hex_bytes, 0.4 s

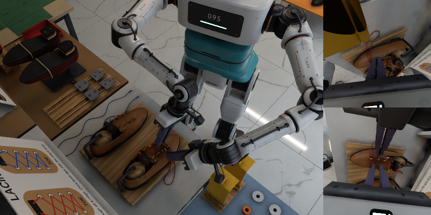R -47 945 509, -34 93 -16, -65 -35 -67, 15. L -10 970 458, -66 69 29, -66 -35 -67, 4. Base. Camera 1071, -4 82 57, 100 4 0

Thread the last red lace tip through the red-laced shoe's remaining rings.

86F7FF8487FB713804E218AA7F78B07EE706803FF2800800800
